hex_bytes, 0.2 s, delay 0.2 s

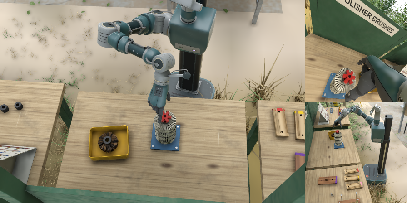R -9 1265 664, 11 99 -4, -36 0 -93, 69, tips 14 -10 124, 15 105 124, 6 44 74, -10 40 63, -22 40 58. Base. Camera 2329, -4 87 49, 100 5 0

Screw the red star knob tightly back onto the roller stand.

7C470B7257FA9B380044F80080080080080080080080080080080081180B7FC80D800800800
